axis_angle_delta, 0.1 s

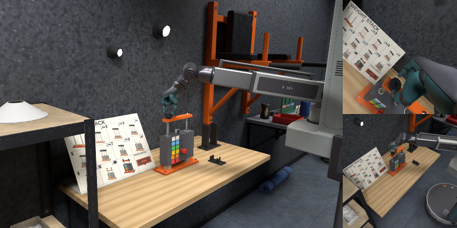R 572 503 303, 1 0 -100, 97 23 1, 18, tips 15 19 121, 17 73 123, 7 32 71, -8 29 65, -17 31 57. Base. Camera -500 1325 586, 77 -60 -21, -61 -79 2

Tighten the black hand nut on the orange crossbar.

position: 1.4 -0.4 1.6; rotation: 0.03 0.04 1.00 8.0; gripper: 3.4; thumb: 0.0 -1.0 0.1; index: -0.1 1.4 0.0; middle: 0.0 0.1 1.1; ring: -0.1 0.1 0.4; little: -0.1 0.0 0.7
base: 0.0 0.0 0.0
